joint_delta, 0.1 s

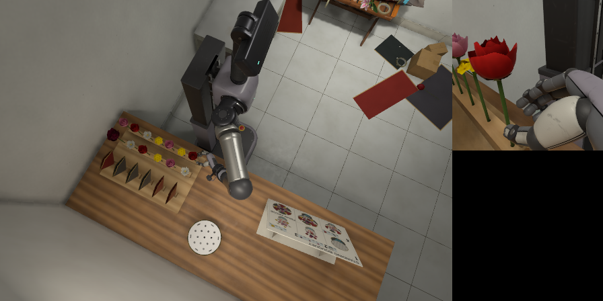R joints 105 51 -18 120 141 51 72, -15 -308 89, -80 -28 -52, -41 90 14, 22, tips 13 22 105, 18 57 105, 3 57 105, -10 57 102. Torso joints 830. Base. Camera 223 -493 1427, -9 21 -97, 90 43 1

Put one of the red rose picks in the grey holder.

R462516509484485483496500t500500500i500499500m500500500 B500500500
